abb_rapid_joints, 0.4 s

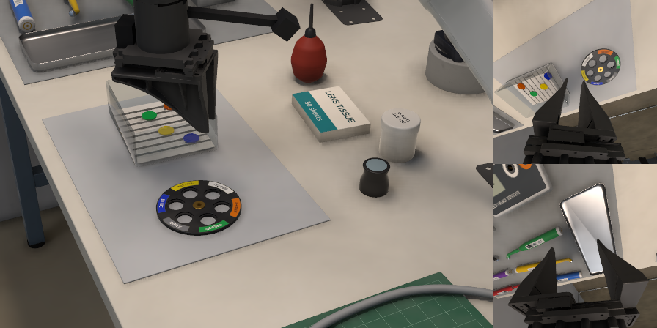R joints 1 27 72 83 92 3, 398 -295 113, -4 -3 -100, 3 100 -3, 75. L joints 27 39 61 81 90 -2, 408 127 82, -1 1 -100, 49 87 0, 26. Camera 599 891 579, -24 -78 -58, -96 30 0
T_ROB_R: MoveAbsJ [1.2,27.3,72.4,82.8,91.6,3.3], vmax, fine, tool0;
T_ROB_R: g_MoveTo 75.0;
T_ROB_L: MoveAbsJ [26.9,38.6,61.5,80.8,90.3,-2.3], vmax, fine, tool0;
T_ROB_L: g_MoveTo 25.6;

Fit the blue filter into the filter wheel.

T_ROB_L: MoveAbsJ [35.1,46.1,50.5,81.0,90.7,-6.2], vmax, fine, tool0;
